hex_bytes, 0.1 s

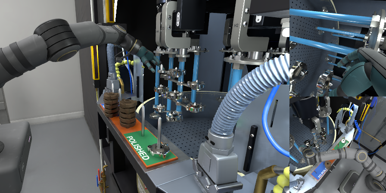R 58 115 797, 61 67 -43, 58 0 81, 45, tips 13 0 105, 13 78 106, 5 37 62. Base. Camera 1163, 0 29 96, 100 -1 0

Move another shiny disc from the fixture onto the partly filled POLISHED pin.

7D17FC894800800800728800800800800800800800800800800800800
